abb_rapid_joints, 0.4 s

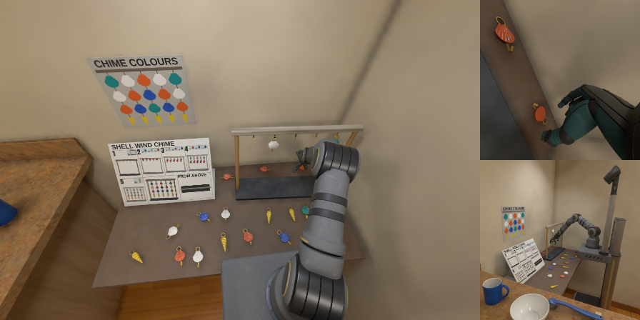R joints 25 57 2 83 -6 -2 -31, 596 -237 91, 3 -38 -93, 100 8 0, 33, tips 13 8 104, 13 70 105, 5 36 62. Torso joints 588. Base. Head -7 49. Camera 18 149 818, 66 -8 -75, -12 -99 0
MoveAbsJ [25.2,56.9,2.1,82.7,-5.8,-2.0,-31.0], vmax, fine, tool0;
g_MoveTo 32.8;
Set_thumb [12.7,7.7,104.3];
Set_index [13.1,70.0,105.2];
Set_middle [5.2,36.3,62.1];
Set_torso [588.2];
Set_base [0.0,0.0,0.0];
Set_head [-6.7,48.6];

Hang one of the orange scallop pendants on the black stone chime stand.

MoveAbsJ [26.6,70.5,4.8,64.5,-9.6,1.7,-34.0], vmax, fine, tool0;
g_MoveTo 32.7;
Set_index [13.2,70.1,105.2];
Set_middle [5.2,36.3,62.2];
